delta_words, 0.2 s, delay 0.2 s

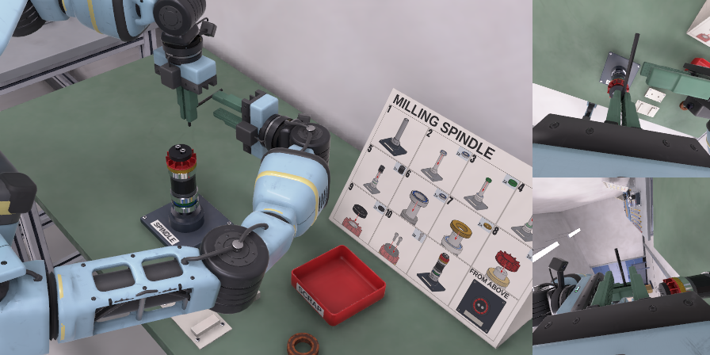R -79 734 1088, -76 1 65, 1 100 1, 28. L -138 738 1069, 1 100 0, 76 -1 -65, 4. Base. Camera 1006, 0 64 77, 100 -1 0

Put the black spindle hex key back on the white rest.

R left 20 away 16 tipaway 0 L up 1 close 4 B500500500
